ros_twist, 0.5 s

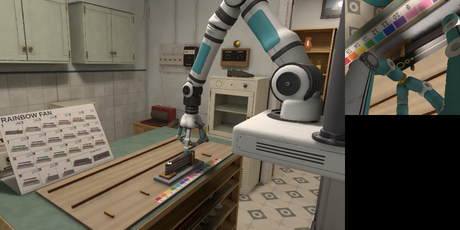R 476 -92 113, 0 -1 -100, 100 4 0, 9, tips 0 -13 132, 90 -29 145, 7 10 132, -7 10 132, -99 -33 140. Base. Camera -70 803 480, 58 -79 -21, -81 -59 2

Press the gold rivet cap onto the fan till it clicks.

twist: {linear: {x: -0.004, y: 0.265, z: 0.000}, angular: {x: 0.01, y: 0.00, z: -0.06}}
gripper: {position: 0.000}
thumb: {thumb_x: 0.000, thumb_y: 0.000, thumb_z: 0.000}
index: {index_x: 0.000, index_y: 0.000, index_z: 0.000}
middle: {middle_x: 0.000, middle_y: 0.000, middle_z: 0.000}
ring: {ring_x: 0.000, ring_y: 0.000, ring_z: 0.000}
little: {little_x: 0.000, little_y: 0.000, little_z: 0.000}
cmd_vel: {linear: {x: 0.000, y: 0.000}, angular: {z: 0.000}}
